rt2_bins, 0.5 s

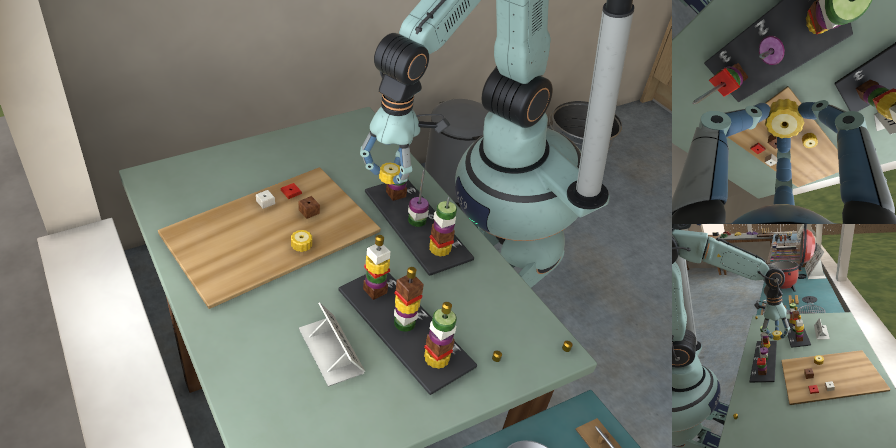R 340 101 168, 0 0 -100, 87 50 0, 37, tips 0 -26 146, 24 13 146, -23 13 146. Base. Camera 927 1045 1054, -32 -65 -69, -90 43 2

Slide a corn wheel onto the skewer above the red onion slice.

0 79 140 144 128 128 128 215 128 127 128 128 128 128 128 128 128 128 128 128
